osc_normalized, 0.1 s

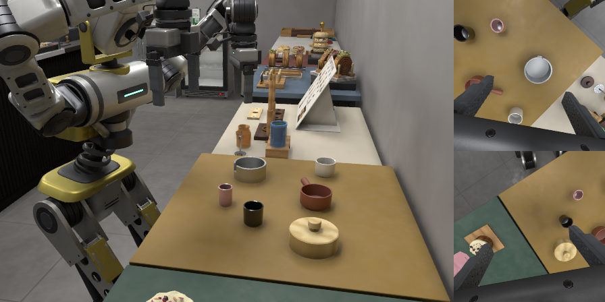R 367 -171 340, 0 0 -100, 0 100 0, 110. L 357 146 266, 0 0 -100, -64 77 0, 100. Base. Camera 813 -820 530, -43 82 -37, 89 46 0

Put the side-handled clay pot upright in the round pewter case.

[-0.021, -0.065, 0.012, 0.000, 0.000, 0.000, -1.00, 0.092, 0.006, -0.058, 0.009, 0.001, 0.170, -0.82, 0.000, 0.000, 0.000]
